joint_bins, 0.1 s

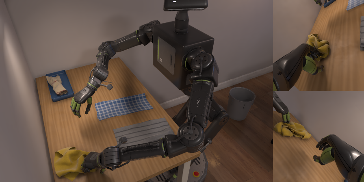R joints 61 34 -75 106 24 -62 57, 549 -50 899, 25 8 -96, 91 33 26, 29, tips 15 25 124, 21 70 126, 4 69 126, -13 69 122, -28 72 109. L joints 59 45 -72 70 101 -45 -47, 572 221 797, 4 -8 -100, -57 82 -9, 36, tips 15 -21 124, 21 -72 125, 4 -72 125, -13 -73 121, -28 -75 109. Torso joints 412. Base. Camera 633 844 1672, -32 -73 -60, -91 42 -4

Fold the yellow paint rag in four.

128 128 128 128 128 128 128 79 128 128 128 128 128 128 128 128 128 128 128 128 128 128 128 127 127 128 126 129 128 126 95 128 128 128 128 128 128 128 128 128 128 128 128 128 128 128 128 128 128 128
